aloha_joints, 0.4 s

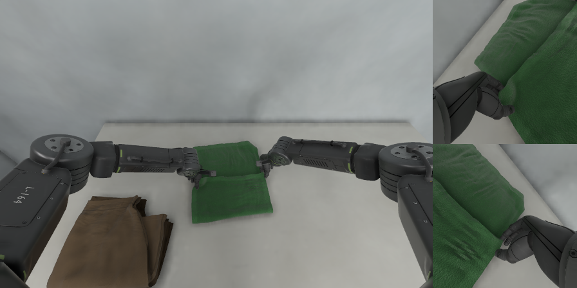R joints 72 34 -112 73 64 -39 49, 561 -193 832, -27 -4 -96, 95 14 -27, 16, tips 13 25 105, 18 53 105, 3 53 105, -11 54 102, -23 56 92. L joints 73 21 -115 80 54 -50 76, 513 71 830, -30 2 -95, -95 6 30, 16, tips 13 -25 105, 18 -54 105, 3 -54 105, -11 -54 102, -23 -56 92. Torso joints 832. Base. Head 0 49. Camera 133 -1 1499, 66 0 -75, 0 -100 0
[1.266, 0.371, -2.002, 1.398, 0.950, -0.880, 1.329, 0.20, 0.013, -0.025, 0.105, 0.018, -0.054, 0.105, 0.003, -0.054, 0.105, -0.011, -0.054, 0.102, -0.023, -0.056, 0.092, 1.255, 0.587, -1.952, 1.271, 1.113, -0.689, 0.862, 0.20, 0.013, 0.025, 0.105, 0.018, 0.053, 0.105, 0.003, 0.053, 0.105, -0.011, 0.054, 0.102, -0.023, 0.056, 0.092, 0.832, 0.000, 0.000, 0.000, 0.000, 0.850]

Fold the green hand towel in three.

[1.245, 0.372, -1.994, 1.370, 0.757, -0.838, 1.431, 0.29, 0.013, -0.022, 0.105, 0.018, -0.057, 0.105, 0.003, -0.057, 0.106, -0.011, -0.057, 0.102, -0.023, -0.059, 0.092, 1.228, 0.587, -1.929, 1.240, 0.956, -0.624, 0.981, 0.30, 0.012, 0.022, 0.105, 0.018, 0.057, 0.105, 0.003, 0.056, 0.105, -0.011, 0.057, 0.102, -0.023, 0.058, 0.092, 0.832, 0.000, 0.000, 0.000, 0.000, 0.851]
